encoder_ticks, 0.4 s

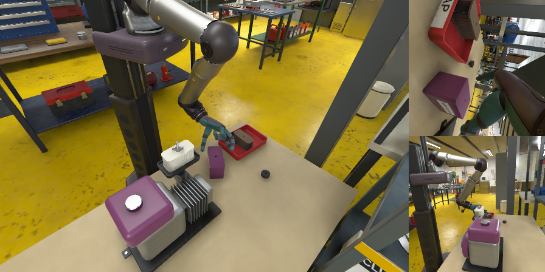R joints 19 102 9 114 1 -98 -77, 390 -77 98, 41 -70 -58, 86 51 0, 96, tips 15 -12 123, 23 104 125, 6 106 125, -10 41 66, -21 39 59. Torso joints 888. Base. Camera 589 -616 674, -32 67 -67, 90 44 1
2261,3206,2153,3341,2058,935,1177,96,15,-12,123,23,104,125,6,106,125,-10,41,66,-21,39,59,888,0,0,2048

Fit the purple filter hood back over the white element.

2265,3247,2127,3267,2043,967,1197,86,15,-4,125,23,99,126,6,98,125,-10,41,66,-21,39,59,888,0,0,2048
